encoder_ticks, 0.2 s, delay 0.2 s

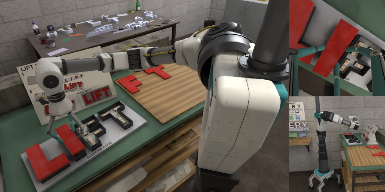R joints 62 29 -61 84 -116 101 -12, 559 -89 931, 0 0 -100, -53 -85 0, 59, tips 0 -43 199, 27 18 198, -28 17 198. Torso joints 434. Base. Camera 98 352 1549, 23 -76 -60, -96 -27 -3
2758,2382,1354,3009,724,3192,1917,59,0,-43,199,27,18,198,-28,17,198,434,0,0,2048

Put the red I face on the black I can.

2757,2377,1353,2998,725,3191,1912,44,0,-24,196,24,4,196,-27,5,197,434,0,0,2048
